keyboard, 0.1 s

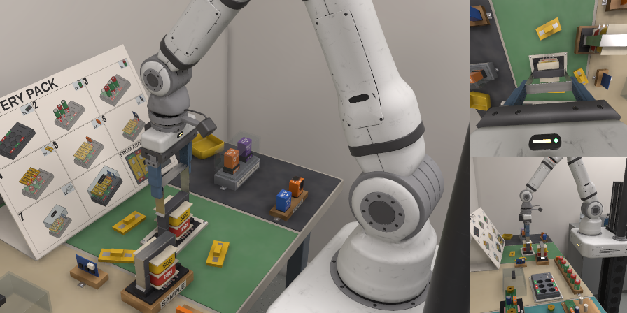R -109 685 998, 0 100 1, -50 1 -86, 84. Base. Camera 820, 1 54 84, 100 -2 0

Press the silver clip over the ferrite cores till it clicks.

> f8 x10
